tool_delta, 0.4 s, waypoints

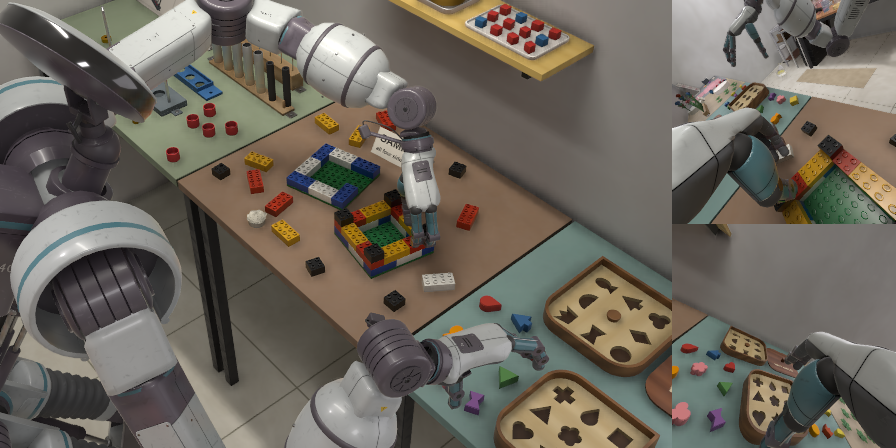R 243 1094 816, 35 93 13, 87 -37 33, 119, tips 21 -14 152, 30 130 154, 6 130 155. L 153 1184 1259, 0 100 4, -26 -4 96, 41, tips 22 -27 153, 30 -88 154, 6 -89 154. Base. Camera 1281, 0 68 73, 100 1 0

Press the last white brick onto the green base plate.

R500500500501500499500t500500500i500500500m500500500 L469425517497499517501t500501500i500500500m500500500
